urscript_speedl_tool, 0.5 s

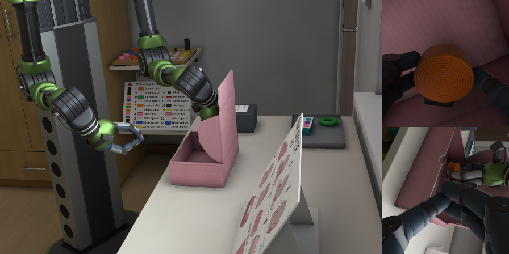R -200 525 1281, 76 40 52, 29 -91 29, 0, tips 0 -4 144, 12 4 147, -12 5 146. L 35 603 1379, 4 100 -5, 77 0 64, 48, tips 0 33 145, 12 -32 147, -12 -33 147. Base. Camera 1390, -3 36 93, 100 8 0

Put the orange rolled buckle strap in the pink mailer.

speedl(in_tool([0.000, 0.000, 0.000, 0.00, 0.00, 0.00]), a=5) # right
rq_move(255) # right
set_thumb([0.000, 0.000, 0.000]) # right
set_index([0.000, 0.000, 0.000]) # right
set_middle([0.000, 0.000, 0.000]) # right
speedl(in_tool([0.006, 0.002, 0.069, 0.00, 0.00, 0.00]), a=5) # left
rq_move(188) # left
set_thumb([0.000, 0.000, 0.000]) # left
set_index([0.000, 0.000, 0.000]) # left
set_middle([0.000, 0.000, 0.000]) # left
set_base([0.000, 0.000, 0.000])
